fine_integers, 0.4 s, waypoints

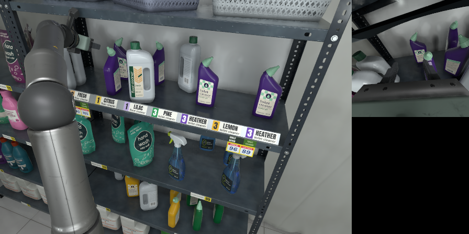R 594 340 1001, 92 16 -37, 9 -98 -20, 62. Base. Camera -143 -283 1240, 80 26 -54, 33 -94 3
59384,33973,100123,-24320,493,-16233,6216,0,0,0

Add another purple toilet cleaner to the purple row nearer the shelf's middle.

60550,32909,98622,-24318,6470,-17948,6216,0,-20,0
